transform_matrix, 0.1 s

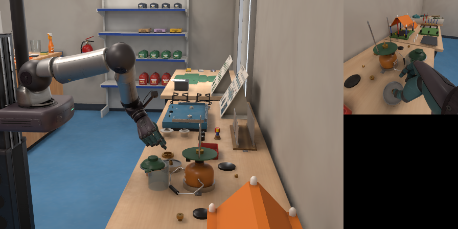R 516 112 111, 61 8 -79, 13 -99 0, 23, tips 15 20 124, 15 73 125, 6 43 74, -10 40 66, -22 39 60. Base. Camera 679 -1325 632, -9 96 -27, 100 9 0
matrix: 0.785 0.129 0.606 0.516 0.104 -0.992 0.076 0.112 0.611 0.003 -0.792 0.111; gripper: 0.023; thumb: 0.015 0.020 0.124; index: 0.015 0.073 0.125; middle: 0.006 0.043 0.074; ring: -0.010 0.040 0.066; little: -0.022 0.039 0.060
base: 0.000 0.000 0.000

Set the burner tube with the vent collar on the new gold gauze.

matrix: 0.783 0.131 0.608 0.512 0.105 -0.991 0.079 0.118 0.613 0.002 -0.790 0.076
